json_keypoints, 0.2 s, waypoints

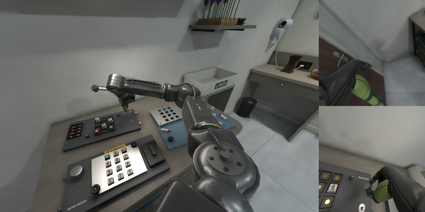R 535 -397 83, -1 0 -100, 59 -81 -1, 6, tips 16 32 124, 16 60 126, 7 45 63, -10 42 56, -22 42 51. L 385 444 226, 0 0 -100, -100 0 0, 96, tips 15 12 123, 21 -106 124, 4 -106 125, -13 -107 122, -28 -104 102. Base. Head -54 35. Camera 72 -71 476, 48 -66 -58, -81 -58 0
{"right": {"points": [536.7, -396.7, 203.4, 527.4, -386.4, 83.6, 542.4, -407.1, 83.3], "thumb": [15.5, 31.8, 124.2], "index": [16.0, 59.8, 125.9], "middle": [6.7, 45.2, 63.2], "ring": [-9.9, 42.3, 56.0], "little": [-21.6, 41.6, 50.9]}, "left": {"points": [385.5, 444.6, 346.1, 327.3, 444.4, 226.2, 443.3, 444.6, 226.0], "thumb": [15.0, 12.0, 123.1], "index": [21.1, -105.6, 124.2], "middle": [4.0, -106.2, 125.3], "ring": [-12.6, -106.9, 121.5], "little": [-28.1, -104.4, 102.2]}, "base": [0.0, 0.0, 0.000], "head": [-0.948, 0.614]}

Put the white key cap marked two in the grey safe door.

{"right": {"points": [582.3, -348.6, 203.6, 574.0, -341.5, 83.6, 588.5, -355.2, 83.5], "thumb": [17.2, 42.9, 121.2], "index": [17.7, 48.3, 122.4], "ring": [-10.1, 42.2, 55.6], "little": [-21.2, 41.6, 50.9]}, "base": [0.0, -0.2, 0.000]}
